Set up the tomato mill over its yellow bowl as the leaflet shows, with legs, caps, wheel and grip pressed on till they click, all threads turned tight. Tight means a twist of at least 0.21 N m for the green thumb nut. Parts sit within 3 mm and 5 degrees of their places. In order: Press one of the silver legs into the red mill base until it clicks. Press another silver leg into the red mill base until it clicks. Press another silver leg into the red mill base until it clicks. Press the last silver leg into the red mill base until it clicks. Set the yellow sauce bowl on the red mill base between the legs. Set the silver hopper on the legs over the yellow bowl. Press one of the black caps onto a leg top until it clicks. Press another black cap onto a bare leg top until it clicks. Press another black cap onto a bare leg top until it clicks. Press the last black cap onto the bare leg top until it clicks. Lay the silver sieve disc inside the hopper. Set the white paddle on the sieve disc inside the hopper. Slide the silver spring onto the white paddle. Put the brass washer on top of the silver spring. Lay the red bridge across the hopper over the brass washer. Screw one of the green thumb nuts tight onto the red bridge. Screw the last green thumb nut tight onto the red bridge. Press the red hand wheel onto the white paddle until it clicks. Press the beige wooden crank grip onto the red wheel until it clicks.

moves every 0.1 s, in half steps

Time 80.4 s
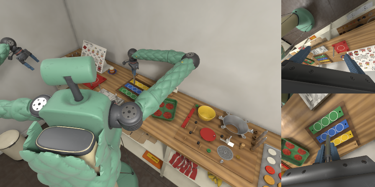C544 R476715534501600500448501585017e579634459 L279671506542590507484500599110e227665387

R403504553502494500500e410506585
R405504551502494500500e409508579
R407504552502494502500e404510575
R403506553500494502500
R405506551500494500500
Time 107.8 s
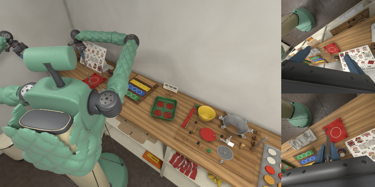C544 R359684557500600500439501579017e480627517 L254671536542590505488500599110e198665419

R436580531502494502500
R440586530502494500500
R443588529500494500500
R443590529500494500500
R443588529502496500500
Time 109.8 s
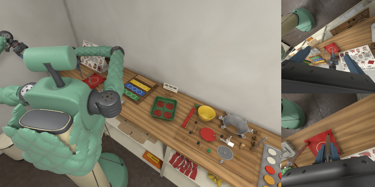C544 R332730571500600500432500574017e449654524 L255671536542590505488500599110e198665419

hold
R500506500
R500516500
R500524500
R500524500500500502500
R500522500
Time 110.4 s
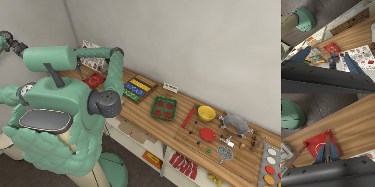C544 R331734572500600500432500574017e448658524 L254671536542590505488500599110e198665419

R502518498
R503514497
R502512498
hold
hold
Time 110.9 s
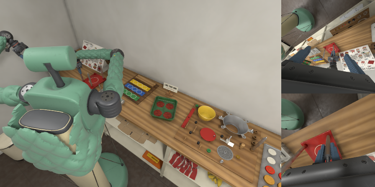C544 R331739572499600499432500574017e447660524 L254671536542590505488500599110e198665419

hold
R501506496
R501512496
R503518497
R502524498
R502526498
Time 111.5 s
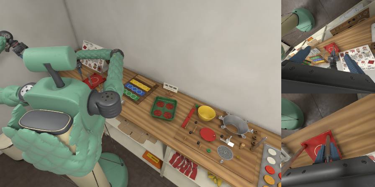C544 R331739572499600500432500574017e447661524 L255670535542590505488500599110e198665419

hold
hold
hold
R501512496
R501502496500500500519
R501498496
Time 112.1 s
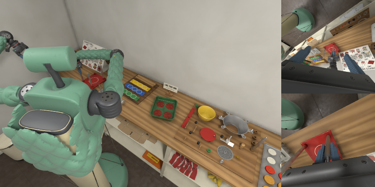C544 R331740572500600499432500574017e447661524 L254671536542590505488500599110e198665420

hold
hold
hold
hold
hold
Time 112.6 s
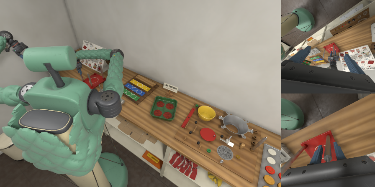C544 R331740572500600499432500574036e447660524 L254671536542590505488500599110e198665419

hold
hold
hold
hold
hold
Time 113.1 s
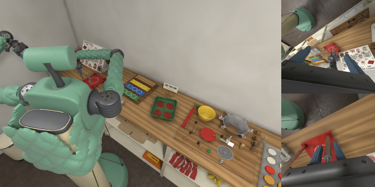C544 R331740572500600499432500574036e447661524 L254671536542590505488500599110e198665419

hold
hold
R501482496
R501464496
R502440498
R503420497
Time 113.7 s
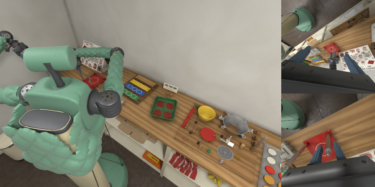C544 R331731572500600500432500574036e448657524 L254671536542590505488500599110e198665419

R505400495
R517396489e501448496
R549426474500502500500
R583458458500506500500
R601482450500508500500
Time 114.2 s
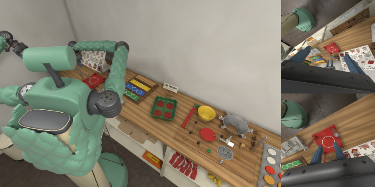C544 R343713566500600500434500575036e460644523 L254671536542590505488500599110e198665419

R605488449500508500500
R607492447498510500500
R604492447498510500500
R602490446498508500500
R604490447500508500500e592492473
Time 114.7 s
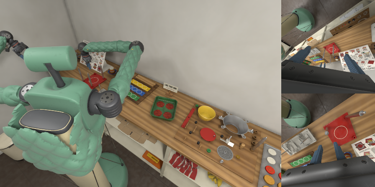C544 R370710553499600500441499580036e489641518 L254671536542590505488500599110e198665419

R606492447500508500500e591490468
R603492449498508500500
R606490447498508500500
R604490447498508500500
R603490449498508500500
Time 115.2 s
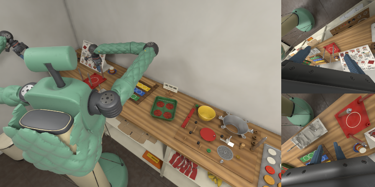C544 R394708541499600500446499584036e516638506 L255671536542590505488500599110e198665419

R603492449498508498500e585496449
R604492447500508498500e586496443
R604490445500508500500e585500437
R604492445498508500500e584504432
R604494447498508500500e579506429
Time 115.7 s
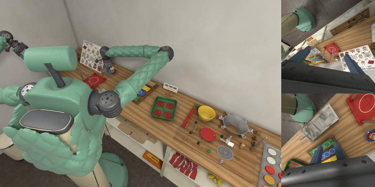C544 R424707526499600500453500588036e542637488 L255671536542590505488500599110e198665419

R601496448500508500500e578512425
R602496446500508500500e575510418
R604498445498508500500
R602498446498508500500
R600498446500508498500
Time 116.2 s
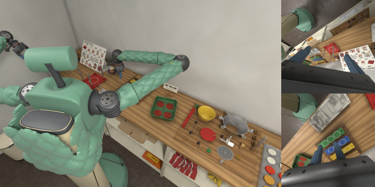C544 R451706512499600500460500592036e564640462 L255671536542590505488500599110e198666419

R602500446500508498500e563516397
R602500446500508500500e556518391
R604498447500508500500e556522381
R600500446498508500500e550524382
R602500446498508500500
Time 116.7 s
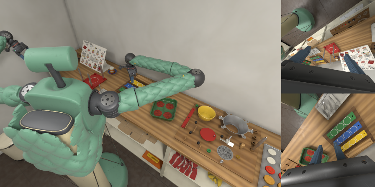C544 R475707499499600500466500594036e581646430 L255671536542590505488500599110e198665419

R602500446500508498500
R604500445500508498500
R600498444500508500500
R602498444500508500500
R602500444498508500500
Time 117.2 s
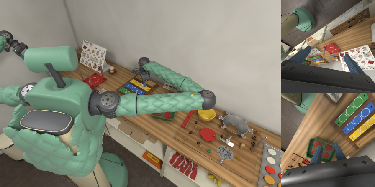C544 R504707484499600500474500596036e588656392 L255671536542590505488500599110e198665419

R604500447498510500500
R602500446500510498500
R602500444500508498500e482534384
R600500444500508500500e478538393
R600500444500508500500e475538398
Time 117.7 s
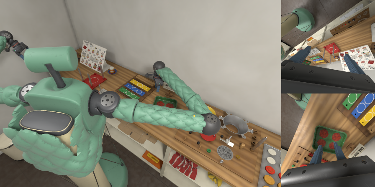C544 R531707470499600500482500598036e584665359 L254671536542590505488500599110e198665420

R602500444500508498500e472532404
R602500444500508498500e470528412
R602500444500508500500e468526419
R600500444498508500500e470526428
R598498445498508498500e472520441
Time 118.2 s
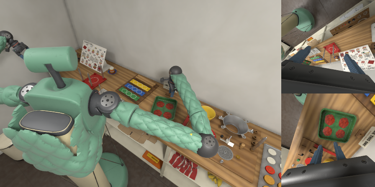C544 R555708457499600500488500599036e576674334 L255670536542590505488500599110e198665420

R602500444500508498500e469520442
R598500445500508500500e472514449
R600500444500508500500e474514458
R600498444500508498500e477510464
R600500444500508498500e479508467
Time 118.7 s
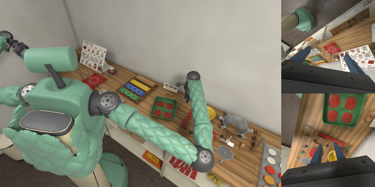C544 R584708441499600500496500600036e568679320 L255670536542590505488500599110e198665420

R598500443500508498500e480506469
R600500444500508500500e485502476
R598500443498508500500e489500483
R598502443498508498500e491500486
R598504443500508498500e492500488
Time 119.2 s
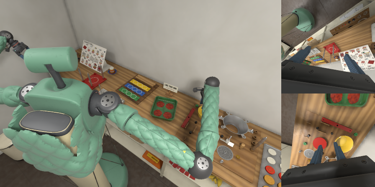C544 R610709426499600500503500600036e563680313 L255671536542591505488500599110e198665420

R601506442500508498500e495500493
R598506443500508498500e498500498
R596506445500508498500e502498502
R598506443500508500500e505498507
R596508445498508498500e508492510
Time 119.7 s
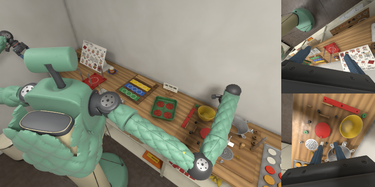C544 R637711411499600500511500599036e562680312 L255670536542591505488500599110e198665420

R596508445498508498500e510492512
R596508443500508498500e511492515
R598506443500508498500e516490522
R599508441500508498500e519490527
R594508445498508498500e522488531
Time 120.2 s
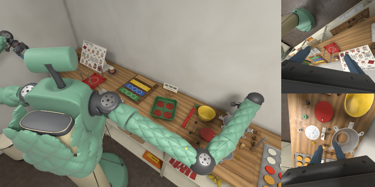C544 R660714397499600501517500598036e566678317 L255670536542591505488500599110e198665420

R594508445498508498500e526486538
R595506447500508498500e529484545
R598506443500508498500e530484551
R596506443498508498500e534482561
R591504446498508498500e535476567
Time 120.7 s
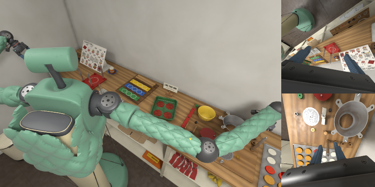C544 R688717380499600500525500597036e573674329 L255670536542591505488500599110e198665420

R580504454498508498500e532476568
R566502461498506498500e528480568
R547498473498504498500
R528496486
R511496494
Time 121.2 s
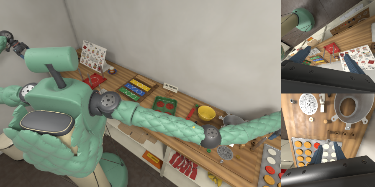C544 R702719373499600500529500596036e580669343 L255670536542591505488500599110e198665420

R502496498500500498500
hold
hold
hold
hold
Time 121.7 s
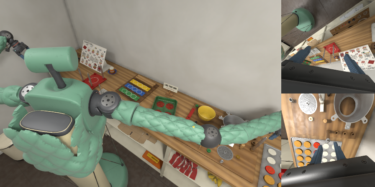C544 R702719373500600500529500596036e580669344 L255670536542591505488500599110e198665420

R496496499
R494494501
hold
hold
R496496499
hold
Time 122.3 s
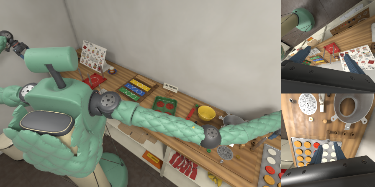C544 R702718373500600500529500596036e580669343 L255670536542591505488500599110e198665420

R496500499
R496512499
R497526497
R497540497
R496548499
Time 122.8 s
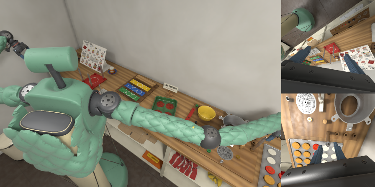C544 R702726373500600500529500596036e580670343 L255670536542591505488500599110e198665420

R496548499e499518504
R496548499
R498546500
R498542498
R498530498
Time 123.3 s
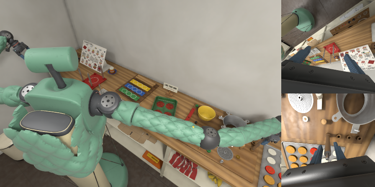C544 R702738374500600500529500596036e580673344 L255670536542591505488500599110e198665420

R497518497
hold
hold
R498496500500500500464
hold
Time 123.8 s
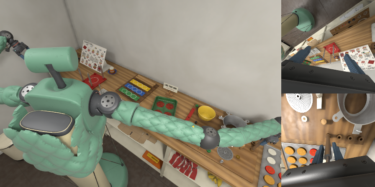C544 R702741373500600500529500596019e580673344 L255670536542591505488500599110e198665420

hold
hold
hold
hold
R497478497
R497458497
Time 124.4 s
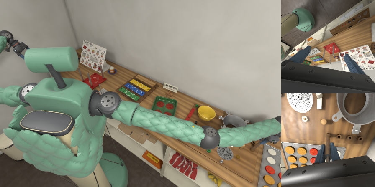C544 R702739373500600500529500596017e580673344 L255670536542591505488500599110e198665420

R497438497
R496426499e502492500
R496432499
R498446500
R498470498
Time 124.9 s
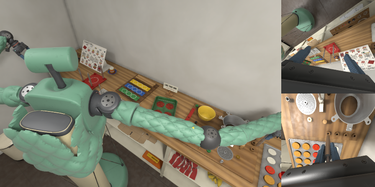C544 R701724373500600500529500596017e580670343 L255670536542591505488500599110e198665420

hold
hold
hold
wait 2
R497494497
hold
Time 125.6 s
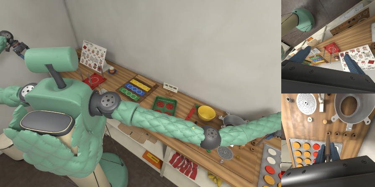C544 R702724373500600500529500596017e580670343 L255670536542591505488500599110e198665420

hold
R497496497
hold
hold
R489484504
R477472513500498500500
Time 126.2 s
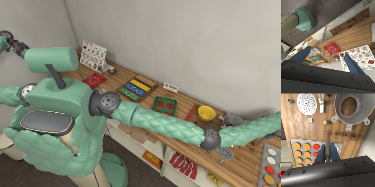C544 R700722374500600500529500596017e579670342 L255670536542591505488500599110e198665420

R458460524500496500500
R443452535500494500500e479508455
R427450544502494500500e478512450
R415454553502492500500e474518449
R409466560502492500500e475514454
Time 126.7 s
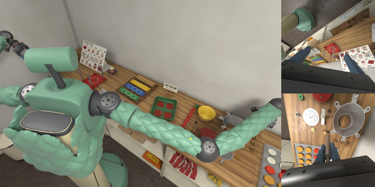C544 R683711385501600500524500597017e573673328 L255670536542591505488500599110e198665420

R404476563500492502500e479514463
R403482563500492502500e480512467
R403484563502492502500e482514471
R400486564502492502500e485510476
R402488565502492502500e489508483
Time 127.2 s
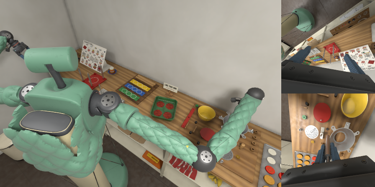C544 R658708402500600500517500599017e568676319 L255670536542591505488500599110e198665420

R405488561502492500500e492508488
R403486563502492500500e495506493
R403486563500492502500e497508497
R403488561500492502500e501508504
R404488563502492502500e503500505
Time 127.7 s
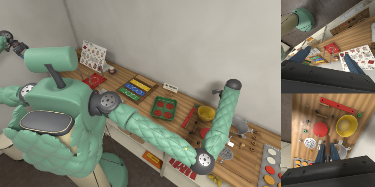C544 R633705419500600500510500600017e566678317 L255670536542591505488500599110e198665420

R403488563502492500500e506500510
R404486563500492500500e509500514
R403486563500492502500e512498519
R405488561502492502500e514494521
R404488563502492502500e517494526
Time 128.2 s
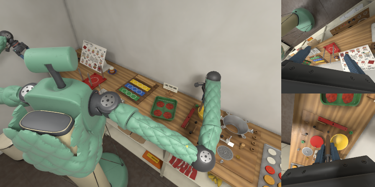C544 R608703436500600500502500600017e568677320 L255670536542591505488500599110e198665420

R404488563500492502500e523492538
R407488562500492500500e524490542
R403488563500492500500e525488544
R405488561502492502500e526486551
R405488561502492502500e527482553
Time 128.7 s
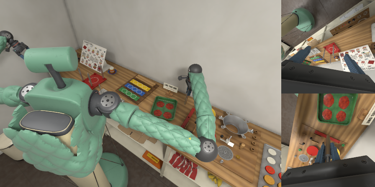C544 R585701451500600500496500600017e574675329 L255671536542591505488500599110e198665420

R405486561502492500500e529478564
R405488561500492500500e531478566
R407486562500492500500e531476574
R404486563500492502500e531470584
R405488561500494502500e529470584
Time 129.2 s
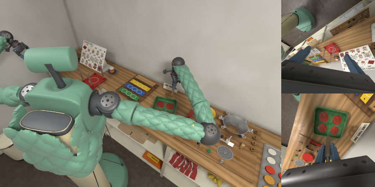C544 R558698470500600499488501599017e581669347 L255671536542591505488500599110e198665420

R405488561502494500500e527466592
R407488560502492500500e522466595
R405490561500492500500
R407484562500492500500
R407488560502492502500
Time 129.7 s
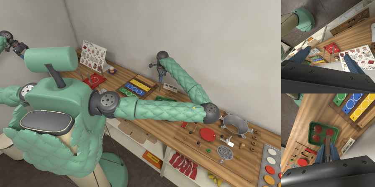C544 R535695485501600500482501598017e587660372 L255671536542591505488500599110e198665420

R408488558502492502500
R407488560500492500500
R407488560500492500500e496458624
R409486560502492500500e488456620
R407486560502492500500e481458625
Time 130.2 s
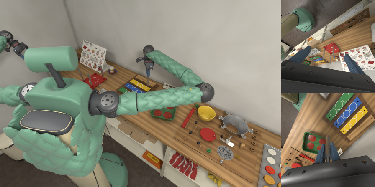C544 R508692504500600500474500597017e587650402 L255671536542591505488500599110e198665420

R405488559500492502500
R409488560500492502500
R409488560502492500500
R410488558502492500500e458468618
R407486560502492500500e450466620
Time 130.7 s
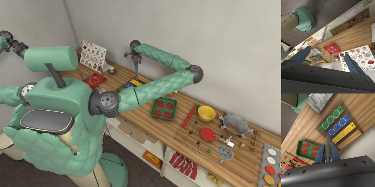C544 R485690519500600500468500595017e579642434 L254671536542590505488500599110e198665419

R407486560500494500500e446472617
R409488560500494500500e441478614
R412488559502492502500e436482607
R410488558502492502500e433482602
R410488558502492500500e427482601
